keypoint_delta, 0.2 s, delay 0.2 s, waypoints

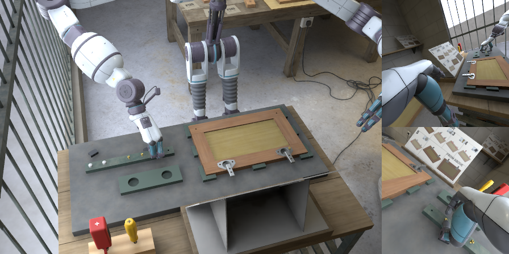R -136 1024 847, 4 100 -8, 43 -9 -90, 9, tips 24 38 133, 26 79 136, 9 54 93. L 627 888 891, -42 91 -7, 59 33 74, 119, tips 21 14 152, 30 -130 154, 6 -130 154. Base. Camera 1078, 0 72 69, 100 0 0

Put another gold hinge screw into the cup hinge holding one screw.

R500505500500500500500500500t501500500i500500500m500500500 L499500500i500500500 B500500500
